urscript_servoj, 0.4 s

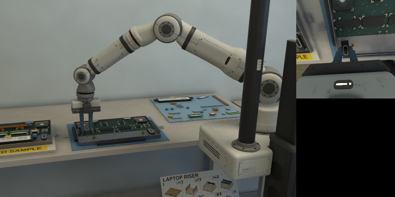R joints -63 57 69 -1 53 62, 375 603 881, 1 1 -100, 1 -100 -1, 21. Torso joints 537. Base. Camera -994 756 1430, 91 -28 -30, -28 -96 1
servoj([-1.0915, 0.9958, 1.2062, -0.0105, 0.9282, 1.0877])
rq_move(207)
set_torso([0.537])
set_base([0.000, 0.000, 0.0000])

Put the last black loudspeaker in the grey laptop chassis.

servoj([-1.1034, 1.0468, 1.1813, -0.0087, 0.8961, 1.1049])
rq_move(221)
